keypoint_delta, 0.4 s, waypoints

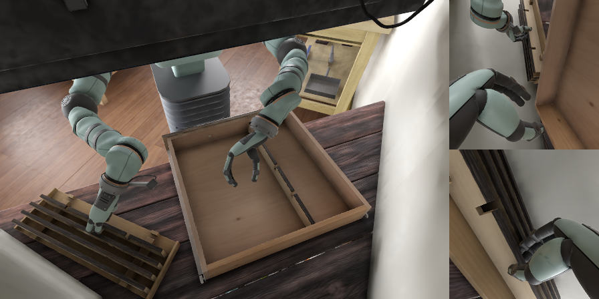R -329 579 253, -40 92 2, -34 -13 -93, 14, tips 13 26 104, 18 52 105, 3 52 105. L 29 481 314, 7 78 -62, 96 11 25, 37, tips 12 -15 104, 18 -64 106, 4 -64 105. Base. Camera 1452, -3 76 65, 100 3 0

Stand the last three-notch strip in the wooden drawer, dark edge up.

R500501499496499491503502511t500506500i500494500m500493500 L500501499505500502496499500t500500500i500500500m500500500 B500500500
